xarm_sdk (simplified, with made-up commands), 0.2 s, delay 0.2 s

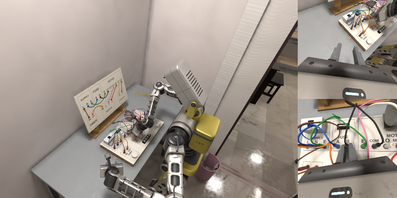R 409 71 897, 62 13 -78, 20 -98 -1, 11. L 308 397 1019, 48 -58 -66, -77 -64 0, 36. Base. Camera -45 828 1960, 31 -71 -63, -86 -49 12
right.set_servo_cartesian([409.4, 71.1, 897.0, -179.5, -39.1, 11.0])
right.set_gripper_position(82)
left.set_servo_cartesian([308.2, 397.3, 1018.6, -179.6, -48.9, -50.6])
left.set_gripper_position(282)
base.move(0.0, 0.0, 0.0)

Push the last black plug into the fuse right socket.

right.set_servo_cartesian([408.6, 71.2, 899.1, -179.9, -37.9, 11.2])
right.set_gripper_position(198)
left.set_servo_cartesian([309.1, 397.4, 1018.3, -179.7, -48.9, -50.5])
base.move(0.1, 0.0, 0.0)
